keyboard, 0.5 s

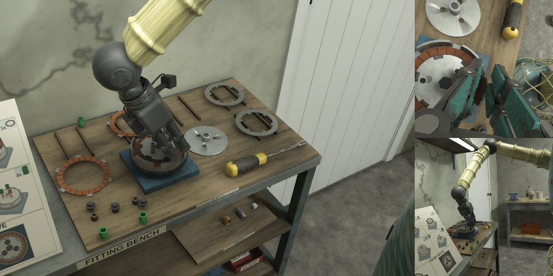R -30 641 718, 44 89 12, 50 -14 -85, 16. Base. Camera 747, 4 65 76, 100 -6 0

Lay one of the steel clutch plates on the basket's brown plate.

> d2 r16 w2 x1
